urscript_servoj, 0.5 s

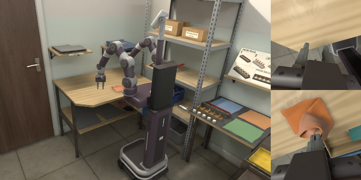R joints -18 24 1 114 -2 35 35, 433 -73 974, 11 1 -99, -26 -97 -4, 2. L joints 17 13 24 111 1 29 -47, 394 287 932, 6 1 -100, -48 -87 -4, 38. Torso joints 678. Base. Camera -1127 1117 1744, 69 -58 -43, -62 -78 6
servoj([-0.3137, 0.4124, 0.0159, 1.9938, -0.0424, 0.6131, 0.6087]) # right
rq_move(248) # right
servoj([0.2921, 0.2209, 0.4107, 1.9350, 0.0196, 0.5144, -0.8140]) # left
rq_move(152) # left
set_torso([0.678])
set_base([0.000, 0.000, 0.0000])

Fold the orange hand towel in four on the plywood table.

servoj([-0.1924, 0.3645, 0.0211, 2.0295, -0.0389, 0.6119, 0.1059]) # right
rq_move(255) # right
servoj([0.1842, 0.2284, 0.4265, 1.9374, 0.0303, 0.4820, -0.9527]) # left
